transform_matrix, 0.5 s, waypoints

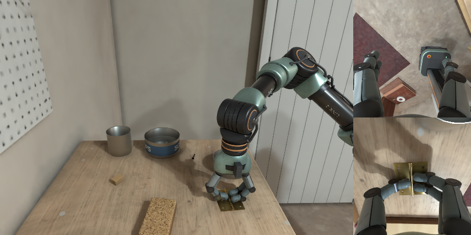R 449 -475 1, 1 0 -100, -77 64 0, 4, tips 0 -12 129, 12 10 130, -12 9 130. L 411 362 -4, 0 0 -100, 0 -100 0, 126, tips 0 75 145, 12 -74 147, -12 -74 147. Camera 900 -222 446, -66 -64 -39, -70 72 0
right matrix: -0.638 -0.770 0.005 0.449 -0.770 0.638 0.003 -0.475 -0.005 -0.002 -1.000 0.001; gripper: 0.004; thumb: 0.000 -0.012 0.129; index: 0.012 0.010 0.130; middle: -0.012 0.009 0.130
left matrix: 1.000 0.000 -0.002 0.411 0.000 -1.000 0.000 0.362 -0.002 0.000 -1.000 -0.004; gripper: 0.126; thumb: 0.000 0.075 0.145; index: 0.012 -0.074 0.147; middle: -0.012 -0.074 0.147

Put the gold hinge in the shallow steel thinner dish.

right matrix: -0.640 -0.769 0.004 0.449 -0.768 0.640 0.003 -0.475 -0.005 -0.001 -1.000 -0.002; gripper: 0.000; thumb: 0.000 -0.006 0.126; index: 0.012 0.004 0.128; middle: -0.012 0.004 0.128
left matrix: 1.000 0.000 -0.001 0.411 0.000 -1.000 0.000 0.362 -0.001 0.000 -1.000 -0.004
